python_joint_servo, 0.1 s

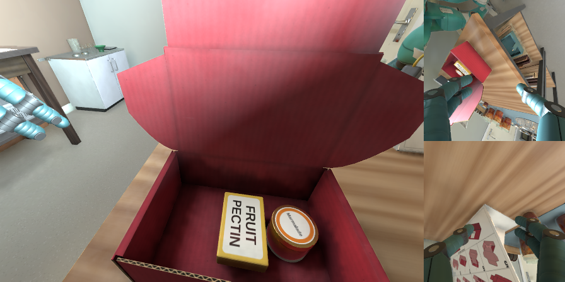R joints 70 76 -71 109 59 -89 25, 472 -406 123, 24 -44 -87, 88 47 0, 71, tips 0 -45 146, 12 43 147, -12 43 147. L joints 43 69 -34 107 -71 71 74, 406 196 145, -3 -64 -77, 78 47 -42, 76, tips 0 47 146, 12 -46 146, -12 -47 146. Torso joints 487. Base. Head -4 37. Camera 194 -6 258, 80 -6 -60, -7 -100 0
right.servo_j([1.217, 1.321, -1.237, 1.910, 1.033, -1.560, 0.431])
right.gripper.move(0.071)
right.move_thumb(0.000, -0.045, 0.146)
right.move_index(0.012, 0.043, 0.147)
right.move_middle(-0.012, 0.043, 0.147)
left.servo_j([0.747, 1.212, -0.600, 1.872, -1.240, 1.243, 1.299])
left.gripper.move(0.076)
left.move_thumb(0.000, 0.047, 0.146)
left.move_index(0.012, -0.046, 0.146)
left.move_middle(-0.012, -0.047, 0.146)
torso.move(0.487)
base.move(0.000, 0.000, 0.000)
head.move(-0.070, 0.646)

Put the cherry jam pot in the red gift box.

right.servo_j([1.245, 1.201, -1.245, 1.702, 0.995, -1.530, 0.331])
right.move_index(0.012, 0.044, 0.147)
right.move_middle(-0.012, 0.044, 0.147)
left.servo_j([0.746, 1.214, -0.599, 1.875, -1.239, 1.242, 1.300])
left.move_thumb(0.000, 0.048, 0.146)
left.move_middle(-0.012, -0.046, 0.146)
